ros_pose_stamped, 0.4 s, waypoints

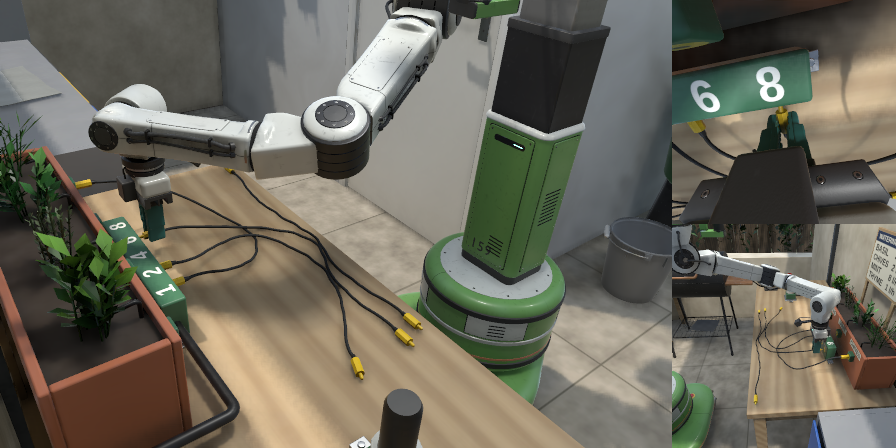R 840 -111 45, 0 0 -100, 0 -100 0, 13. Base. Camera 1109 761 613, -52 -67 -53, -80 59 5
pose: {position: {x: 0.8401, y: -0.1106, z: 0.0451}, orientation: {x: -1.000, y: 0.000, z: 0.001, w: 0.001}}
gripper: {position: 0.0126}
base: {forward: 0.0000, left: 0.0000, turn_left: 0.000}

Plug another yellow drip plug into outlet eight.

pose: {position: {x: 0.8558, y: -0.1111, z: 0.0451}, orientation: {x: -1.000, y: 0.000, z: 0.001, w: 0.001}}
gripper: {position: 0.0000}
base: {forward: -0.0001, left: 0.0000, turn_left: 0.000}
